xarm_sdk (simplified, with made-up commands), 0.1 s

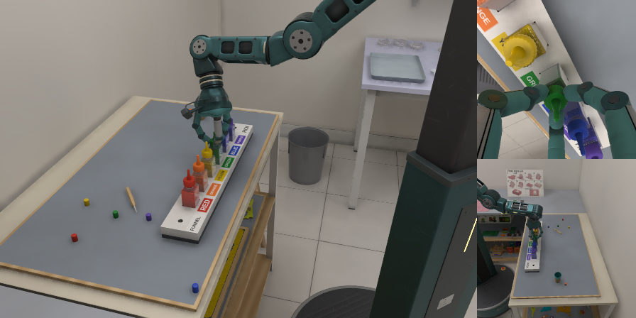R 380 345 111, 5 -1 -100, 98 -17 5, 20, tips 0 -19 151, 15 9 151, -16 9 151. Base. Camera -580 732 706, 76 -36 -54, -43 -90 -1
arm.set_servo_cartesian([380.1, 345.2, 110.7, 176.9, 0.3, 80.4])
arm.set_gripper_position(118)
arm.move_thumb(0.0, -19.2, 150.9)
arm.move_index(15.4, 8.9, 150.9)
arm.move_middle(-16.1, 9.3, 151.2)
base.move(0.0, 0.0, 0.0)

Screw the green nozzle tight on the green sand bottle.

arm.set_servo_cartesian([379.0, 345.6, 111.6, 177.4, -0.2, 50.9])
arm.set_gripper_position(97)
arm.move_thumb(0.0, 8.8, 133.9)
arm.move_index(-17.4, -10.0, 124.0)
arm.move_middle(18.9, -11.7, 123.2)
